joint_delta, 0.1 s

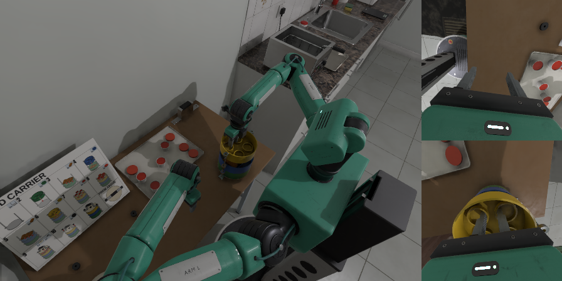R joints 102 37 -96 129 -82 85 -86, 412 -106 162, 0 1 -100, -5 -100 -1, 25. L joints 130 63 -124 141 -77 79 -21, 365 260 178, 0 0 -100, 100 -5 0, 71. Torso joints 576. Base. Camera 93 538 1034, 36 -52 -78, -76 -65 8

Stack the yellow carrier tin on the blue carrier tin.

R494500495505492497502476 L500500500500499500500500 B500500500
